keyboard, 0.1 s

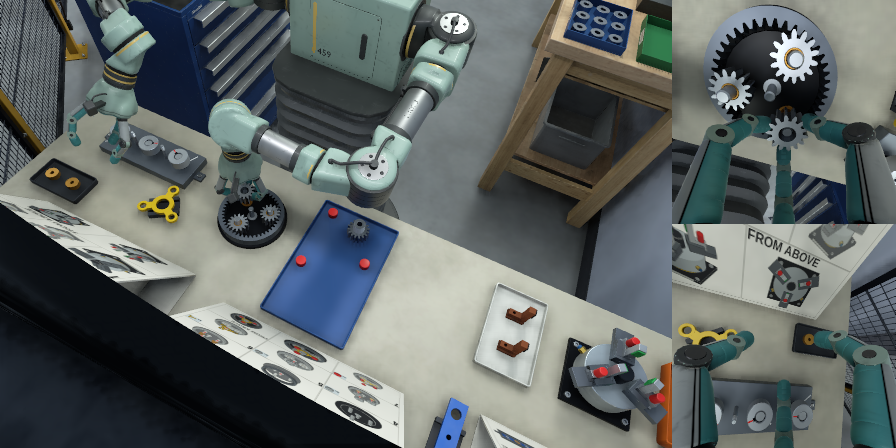R -458 735 632, -41 81 -42, -74 -3 67, 77, tips 0 -46 146, 40 23 146, -40 23 147. L -155 834 600, 0 100 8, -89 4 -46, 36, tips 0 31 146, 21 -12 146, -20 -12 146. Base. Camera 896, 6 85 52, 100 -7 0

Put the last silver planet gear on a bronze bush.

L> w1 x15
